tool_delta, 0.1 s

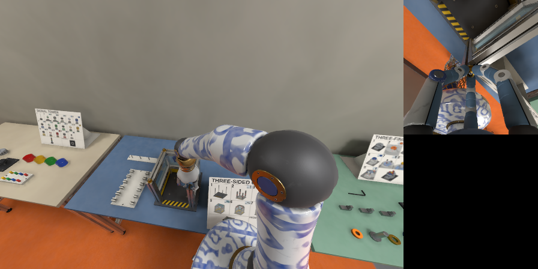R -55 593 304, 0 100 -1, 97 0 24, 8, tips 0 -12 146, 10 5 145, -11 7 146. Base. Camera 852, 0 67 74, 100 0 0

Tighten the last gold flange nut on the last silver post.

R499500500500500556492t500506497i493497497m507494496 B500500500
